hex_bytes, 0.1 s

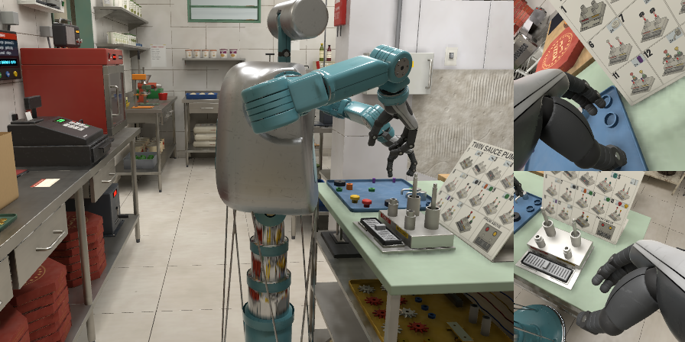R 303 195 1094, -35 83 43, 93 33 14, 40, tips 15 19 125, 21 74 125, 4 74 125. L 502 380 1576, 1 100 0, -96 1 -27, 62, tips 15 -8 125, 24 -85 126, 6 -85 125. Base. Camera 529, 0 23 97, 100 0 0

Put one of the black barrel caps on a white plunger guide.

80080080080080080094E8008008008008008008008008007317C38BE7FE8077D15B6800800800800800800800800800800800800
